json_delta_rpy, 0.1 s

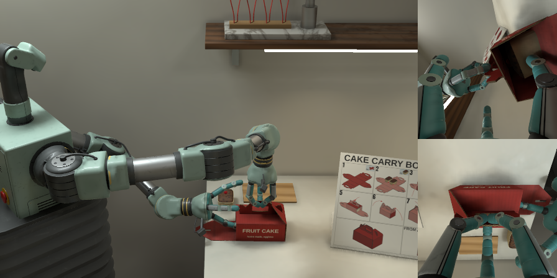R 624 -313 117, 0 0 -100, -33 95 0, 3, tips 0 -7 146, 7 4 144, -11 6 146. L 573 -267 103, 68 -73 12, 8 -9 -99, 142, tips 0 82 146, 71 -41 147, -71 -41 146. Base. Camera -366 -1282 1102, 55 68 -48, 78 -63 0

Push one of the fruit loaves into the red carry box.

{"right": {"position": {"x": -1.1, "y": 2.0, "z": 0.0}, "grip": 0.00}}
